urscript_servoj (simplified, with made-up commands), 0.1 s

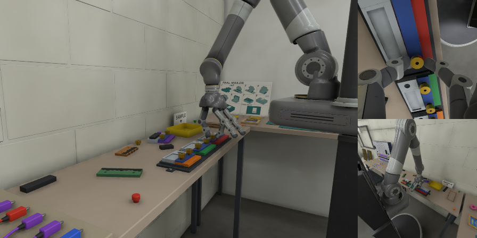R joints -2 22 14 134 -18 33 -161, 410 101 854, -5 0 -100, -100 6 5, 24, tips 0 -25 176, 30 125 157, 0 22 178, -30 125 157. Torso joints 737. Base. Camera -129 963 1085, 64 -75 -17, -76 -65 1
servoj([-0.0405, 0.3778, 0.2509, 2.3345, -0.3160, 0.5791, -2.8025])
rq_move(215)
set_thumb([0.000, -0.025, 0.176])
set_index([0.030, 0.125, 0.157])
set_middle([0.000, 0.022, 0.178])
set_ring([-0.030, 0.125, 0.157])
set_torso([0.737])
set_base([0.000, 0.000, 0.0000])

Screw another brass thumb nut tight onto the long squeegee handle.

servoj([-0.0536, 0.3754, 0.2290, 2.3360, -0.2853, 0.5739, -2.7117])
rq_move(221)
set_thumb([0.000, -0.023, 0.175])
set_index([0.030, 0.124, 0.158])
set_middle([0.000, 0.019, 0.177])
set_ring([-0.030, 0.123, 0.158])
set_base([0.000, 0.000, -0.0004])
